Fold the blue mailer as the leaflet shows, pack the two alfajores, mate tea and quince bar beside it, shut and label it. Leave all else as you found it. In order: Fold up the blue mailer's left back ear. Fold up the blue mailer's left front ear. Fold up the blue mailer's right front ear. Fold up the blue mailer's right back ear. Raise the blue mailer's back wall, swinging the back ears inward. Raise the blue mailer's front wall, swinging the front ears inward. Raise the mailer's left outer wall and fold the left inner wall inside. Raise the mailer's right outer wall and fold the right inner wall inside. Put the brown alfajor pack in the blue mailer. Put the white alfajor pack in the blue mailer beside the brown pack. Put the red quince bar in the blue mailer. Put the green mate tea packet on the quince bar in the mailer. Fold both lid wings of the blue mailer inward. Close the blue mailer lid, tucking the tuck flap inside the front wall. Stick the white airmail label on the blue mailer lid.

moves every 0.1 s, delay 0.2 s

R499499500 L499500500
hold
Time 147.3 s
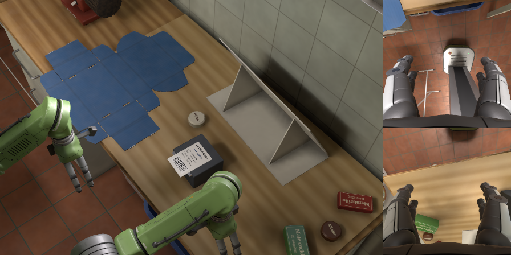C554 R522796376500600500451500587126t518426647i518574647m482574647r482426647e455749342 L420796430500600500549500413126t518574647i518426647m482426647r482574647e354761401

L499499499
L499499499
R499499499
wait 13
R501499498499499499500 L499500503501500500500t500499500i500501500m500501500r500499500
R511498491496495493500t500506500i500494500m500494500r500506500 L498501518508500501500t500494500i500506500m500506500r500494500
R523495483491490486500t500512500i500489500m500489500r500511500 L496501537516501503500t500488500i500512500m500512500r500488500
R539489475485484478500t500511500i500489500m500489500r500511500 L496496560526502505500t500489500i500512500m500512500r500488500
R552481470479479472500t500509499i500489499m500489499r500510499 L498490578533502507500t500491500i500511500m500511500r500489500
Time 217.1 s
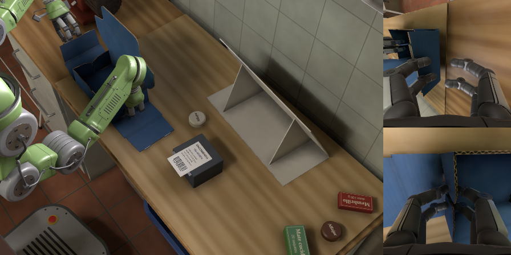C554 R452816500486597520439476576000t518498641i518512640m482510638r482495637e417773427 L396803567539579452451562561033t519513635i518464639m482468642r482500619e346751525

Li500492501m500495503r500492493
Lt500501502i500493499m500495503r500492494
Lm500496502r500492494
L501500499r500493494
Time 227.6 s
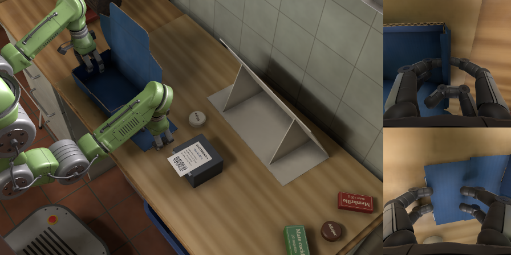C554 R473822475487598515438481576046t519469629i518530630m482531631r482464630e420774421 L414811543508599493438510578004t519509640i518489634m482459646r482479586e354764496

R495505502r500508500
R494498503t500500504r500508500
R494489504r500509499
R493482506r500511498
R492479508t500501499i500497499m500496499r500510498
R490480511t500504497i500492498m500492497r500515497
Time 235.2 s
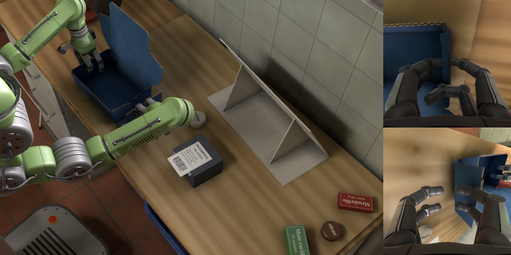C554 R470804477461579547450439561023t519487633i518526637m482526637r482485629e425766417 L414811543508599494438510578004t519509640i518489635m482459646r482477590e354764496

Rt500499503i500505504m500505504r500512491
Rt500499503i500505503m500505503r500512490
Rt500499503i500505503m500505503r500511490
Ri500506503m500505503r500510489
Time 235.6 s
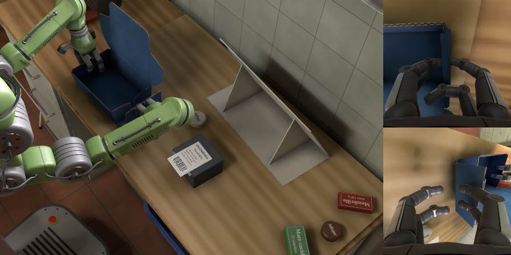C554 R470804477461579547450439561029t519486636i518531641m482531642r482498621e425766417 L414811543508599494438510578004t519509640i518489635m482459646r482477590e354764496

Ri500506503m500505503r500509491
Rt500499501i500506503m500506503r500508492
Rr500508493
R497500503i500503501r500507493
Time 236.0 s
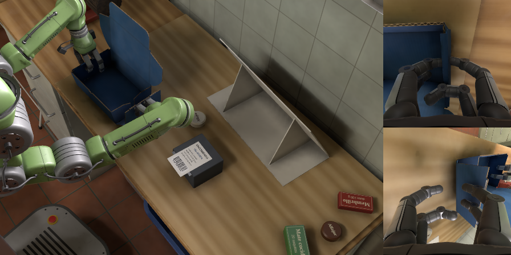C554 R470804477461579547450439561036t519485638i518537645m482538645r482510609e425766417 L414811543508599494438510578004t519509640i518489635m482459646r482477590e354764496

R489500515500498500500r500507493
R482500525500496500500r500506494
R479500529500496500500
R480502528500497500500
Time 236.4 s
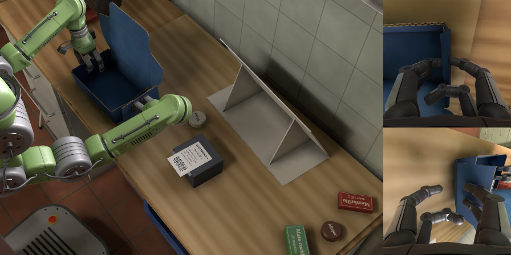C554 R467804481460579546449439561040t519484639i518540647m482541647r482519601e425766417 L414811543508600494438510578004t519509640i518489635m482459646r482477590e354764496

R480505525499498498500
R481508522497499497500
R483508518496500496500
R485509516495500495500m500503501
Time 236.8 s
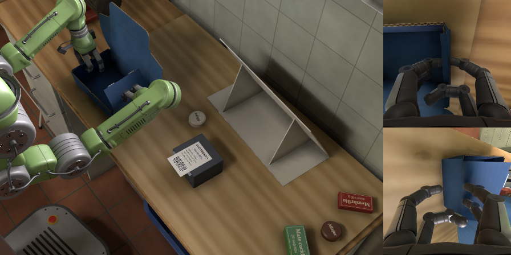C554 R459805492460580544446440559041t519485639i518541647m482540646r482522598e423767421 L414811543508600494438510578004t519509640i518489635m482459646r482477590e354764496

R487508513492500493500m500503501
R490506510489500491500i500499501
R493505507487500489500i500498501m500500501
R495503504487500488500i500497501m500497500
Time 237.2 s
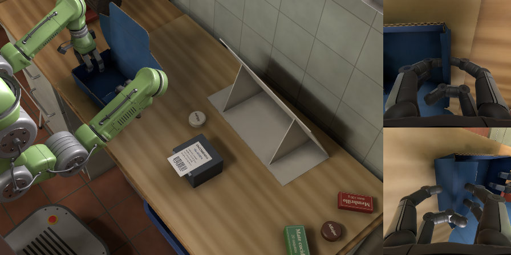C554 R454808498466587536441450564042t519485639i518542646m482543647r482522598e420769423 L414811543508599494438510578004t519509640i518489635m482459646r482477590e354764496

R497502502487500488500i500496501m500495500
R497501502488500489500m500493499
R498500502488500489500i500497500m500494498
R498501501489500490500t500501499i500499499
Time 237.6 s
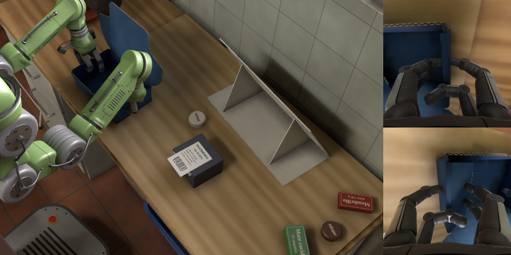C554 R452809500481596520435473571040t519485639i518540647m482541647r482522598e418767428 L414811543508599494438510578004t519509640i518489635m482459646r482477590e354764496

R499500501493500494500t499501497i500501499m500500499
Rt499499497i500504498m500505500
Rt499498497i500507499m500509502
Rt500499497i500507500
